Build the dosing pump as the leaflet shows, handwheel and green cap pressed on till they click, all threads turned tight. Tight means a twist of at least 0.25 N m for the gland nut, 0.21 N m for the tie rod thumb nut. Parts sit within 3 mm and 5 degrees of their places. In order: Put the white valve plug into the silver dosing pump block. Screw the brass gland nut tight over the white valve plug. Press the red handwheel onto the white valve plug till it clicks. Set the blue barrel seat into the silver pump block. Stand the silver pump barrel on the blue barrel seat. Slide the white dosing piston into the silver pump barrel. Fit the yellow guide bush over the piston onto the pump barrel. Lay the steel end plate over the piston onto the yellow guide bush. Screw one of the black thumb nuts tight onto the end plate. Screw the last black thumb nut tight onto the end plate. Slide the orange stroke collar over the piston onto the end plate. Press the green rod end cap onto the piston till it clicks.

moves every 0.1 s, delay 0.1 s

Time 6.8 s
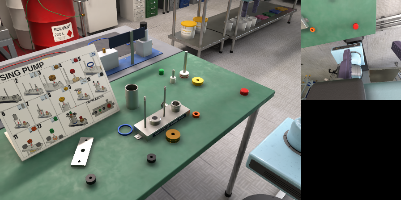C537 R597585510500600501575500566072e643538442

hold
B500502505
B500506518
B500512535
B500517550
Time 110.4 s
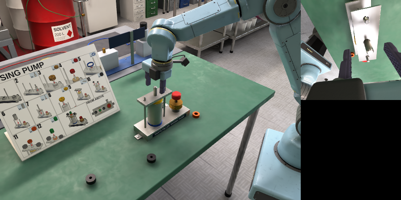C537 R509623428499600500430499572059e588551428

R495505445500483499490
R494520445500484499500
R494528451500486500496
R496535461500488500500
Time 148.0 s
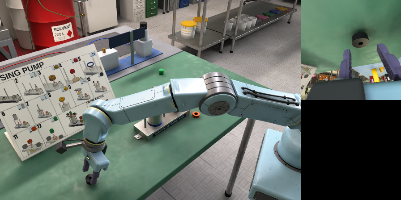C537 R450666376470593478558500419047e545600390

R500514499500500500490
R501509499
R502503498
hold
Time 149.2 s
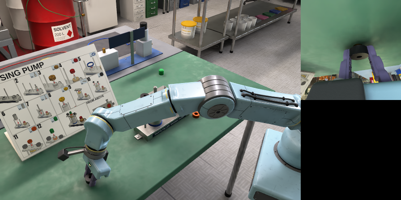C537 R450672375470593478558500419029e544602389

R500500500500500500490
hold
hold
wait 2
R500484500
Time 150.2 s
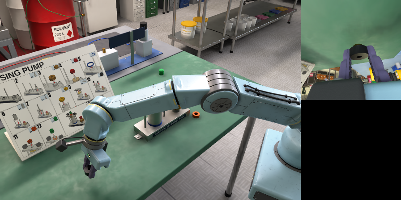C537 R451659376471593477563500422029e546596390

R526458527500466499500
R529468530499462499500
R531476532499460499500
R532481531500460499500
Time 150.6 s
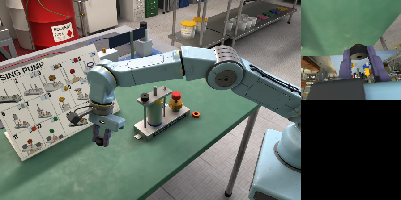C537 R461640387484593466591501458029e551585403

R532483531500461500500
R533483532500460500500
R534484532500460499500
R534484532500460499500e508493524
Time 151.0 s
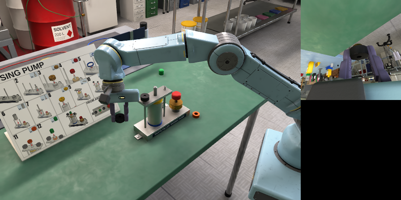C537 R475632401505593464599501517029e554580414

R534483533500461499500e511490523
R535483534500461500500e513486516
R536484533500460500500
R537484534500460499500
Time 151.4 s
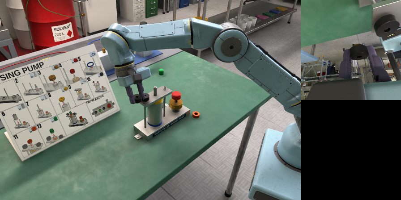C537 R490624416525593473573500569029e559575423

R537485537500459499500
R538490538500458500500
R538497539500459500500
R533508534501464500500
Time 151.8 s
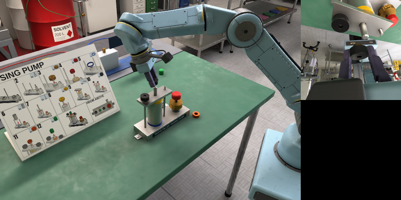C537 R506618432536593492520500598029e569565427

R522522523501475500500
R511525512500487500500
R504514505500495500500
hold
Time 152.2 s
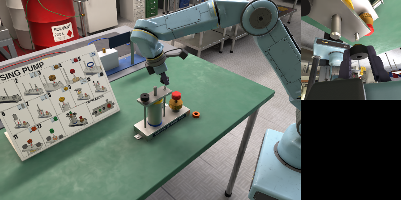C537 R516625443536593507481500598029e577559430

hold
hold
R500506500
R500511499
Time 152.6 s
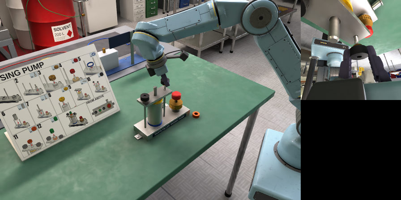C537 R516626443536593508480500598029e577559430

R500513500
R499512500
R499508500
hold
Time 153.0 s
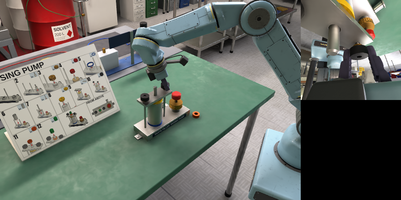C537 R516631443536593508480500598029e576560431

hold
R499503499500500500510
R499503497500500500512
hold
hold
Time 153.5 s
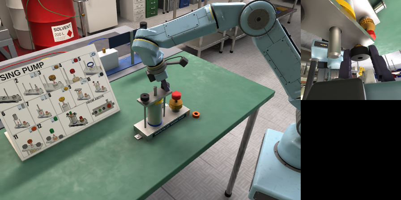C537 R516632442536593508480500598037e575560431

hold
R500499500499496501500
R503499501497478507500
R506499503494459512500
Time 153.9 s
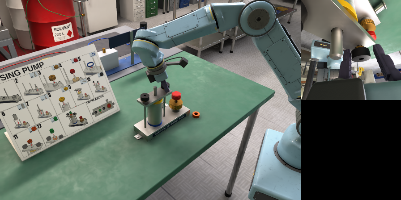C537 R516632442535593508478500598041e576560431

R507498504491451514500
R504499504489450512500e534484515
R503499505487452510500
R503499505487456507500
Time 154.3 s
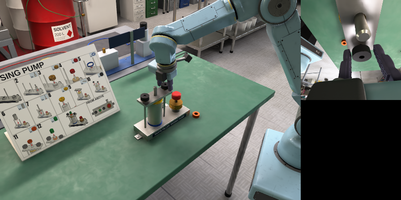C537 R518631443510599511421501561041e589552434

R502499504491469505500
R500500502496487502500
hold
R499500500
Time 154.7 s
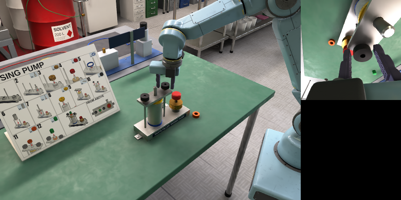C537 R519631445500600501402500520041e595551441

hold
hold
R498500501499501501493
R496501502499501501481
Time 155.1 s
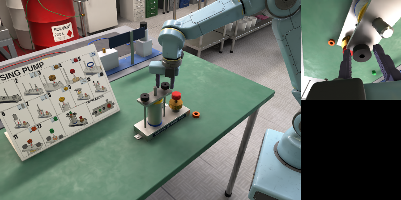C537 R519631445500600500402500520041e595551441

R497501501500500500500
hold
hold
hold
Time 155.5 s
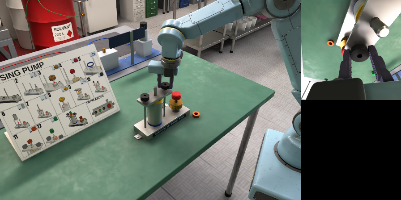C537 R518631445499600500402499520031e595551441

hold
R499501500500503500500
R498501497500522500500
R497501495500541500500
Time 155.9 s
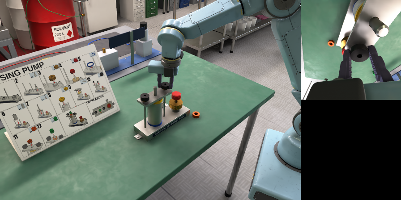C537 R518631445499600500404499527031e595551441

R495501495500550499500
R494501495500552499500
R493501496500553500500
R492501497500554500500
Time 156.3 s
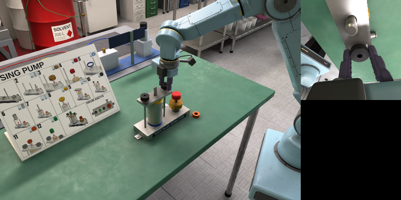C537 R516631443499600500447499585031e593550436

R492501499500554499500
R492501500500554499500
R492501502500555500500
R492501503500555500500
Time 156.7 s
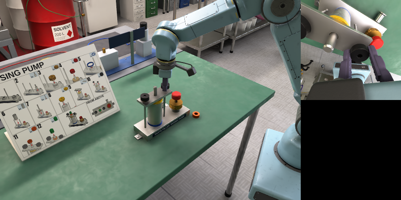C537 R513631442499600500526500597031e589551430

R493501505500555500500
R494501506500556500500e493503495
R495501507500557500500
R497501508500557500500
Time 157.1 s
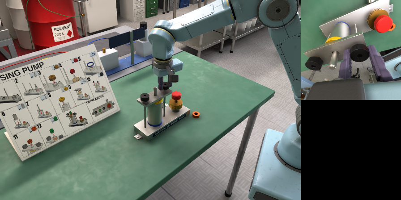C537 R511631444499600500589500546031e586552427

R498501508500558500500
R500501508500558500500
R502501507500557500500
R503501507500557500500
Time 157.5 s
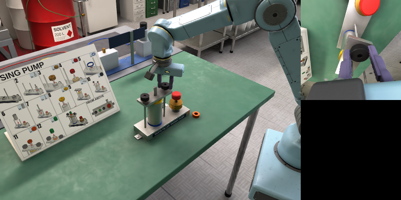C537 R511631447499600500592501462031e584552423

R505501506500556500500
R506501504500557500500
R506501503500556500500
R507501501500556500500
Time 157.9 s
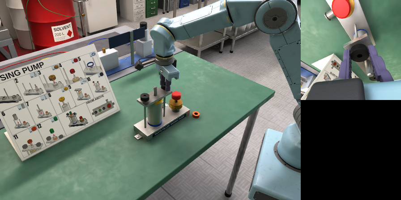C537 R513631449499600500531501405031e583552418

R507501500500554500500
R506501498500554500500
R505501497500549500500
R503501498500529500500
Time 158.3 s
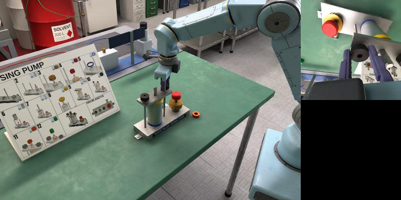C537 R516631449499600500453500412031e583552412

R500501499500510500500
hold
R499501500
R500501500500499500510e501499504
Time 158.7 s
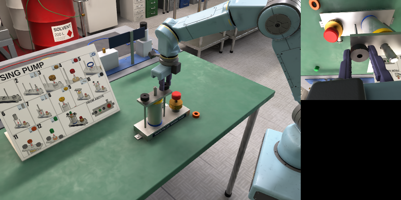C537 R517631449499600501438500421031e583552410

R501501502500499500505
R501501502500500500509
hold
R500500501500495500500
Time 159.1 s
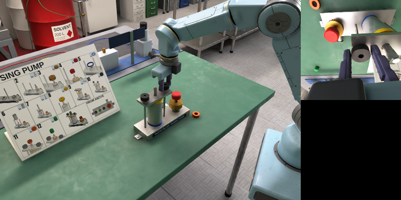C537 R517631449499600501438500421039e583551411

R497500503500475500500
R493499504500455500500
R491499503499447500500
R492500501499446500500
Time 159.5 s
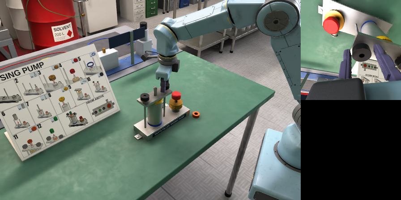C537 R515631451499600500480500402041e583552414

R492500499500445500500
R491500497500444500500
R492500495500444500500
R493500494500444500500
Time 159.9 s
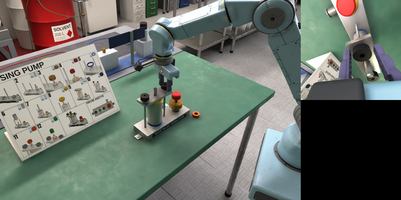C537 R511631450500600500559500419041e582553419

R495500492500443500500
R496500492500443500500
R499500491500443500500
R501500491499443500500
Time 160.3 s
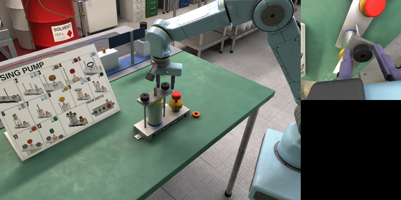C537 R509631446500600500600500493041e583553423

R503500491499443500500
R504500492500444501500e509497511
R506500493500445501500
R507500495500445500500
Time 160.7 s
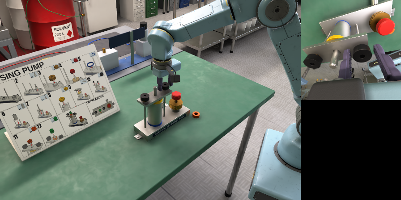C537 R511631443499600500570501571041e586552427

R508500496500446500500
R509500497500446500500
R509500500500448500500
R508500501500448500500
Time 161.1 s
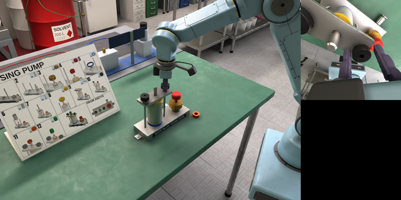C537 R514631441500600500496500600041e590551431

R508500503500448500500
R507499505500449501500
R506500506500449501500
R505500507500449500500
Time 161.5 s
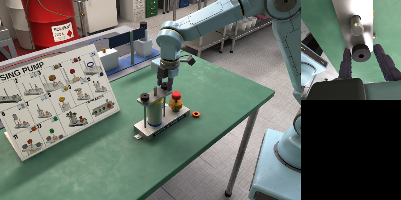C537 R517631443499600500426499568041e593550436

R503500506500453500493
R500500505500472500500
R498500502500492500482
hold
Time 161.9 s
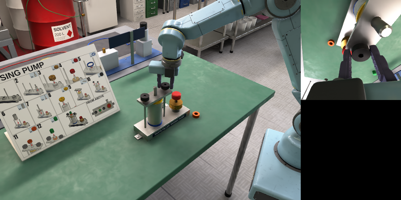C537 R518631445499600500402499520032e595551440

hold
hold
hold
R500500500500500500490
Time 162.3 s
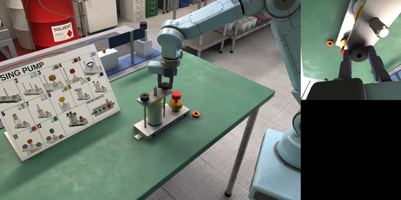C537 R518631445499600500402499520029e595551441

R500500499500505500500
R499500497500524500500e498500497
R498500495500542500500
R496500494500550500500
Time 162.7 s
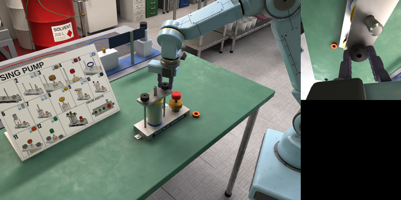C537 R518631444499600500410499544029e594551440

R495500495500551500500
R494500496500552500500
R493500497499553500500
R492500499500554500500
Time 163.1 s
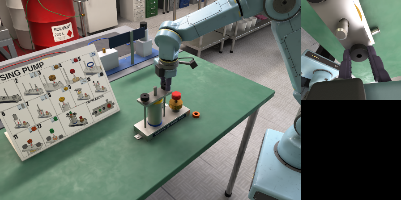C537 R516631442499600500467500594029e592551435

R492501500500554500500
R492501502500553500500
R492501503500554500500
R493501505500555500500
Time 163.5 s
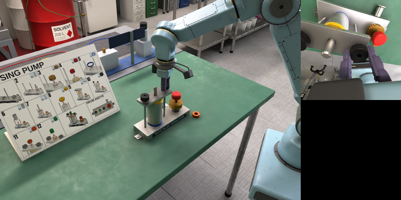C537 R513631443499600500546500589029e588551430

R494501506500556500500
R495501507500556500500
R496501508500557500500
R498501509500557500500
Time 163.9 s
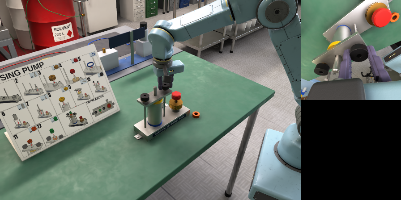C537 R511631445500600500597500523029e585552425

R500501509500557500500e496501495
R501501509500556500500
R503501508500556500500
R504501507500557500500
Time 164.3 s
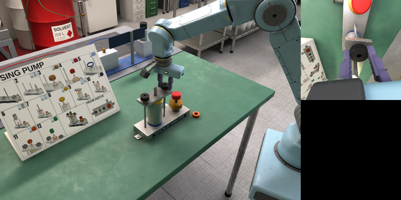C537 R511631448500600500581500442029e584552422

R506501506500557500500
R506501505500556500500
R507501503500555500500
R507501502500554500500
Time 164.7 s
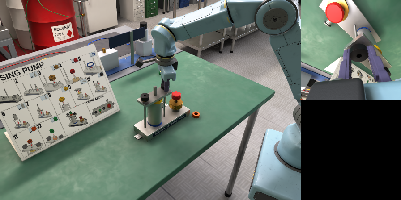C537 R514631449499600500509500400029e583552417

R507501500500554499500
R506501499500548499500
R503501500500526500500
R501501501500508500500
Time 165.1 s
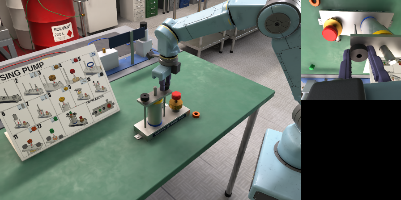C537 R516631449499600500441500419029e583551411

hold
hold
R501501502500500500510
R502501503500500499512
hold
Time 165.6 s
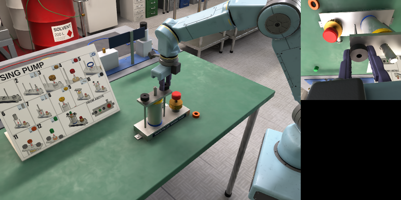C537 R516631449499600500438500421030e583551410

R500500500500499500500
hold
R499500500500496500500
R497500502500477500500
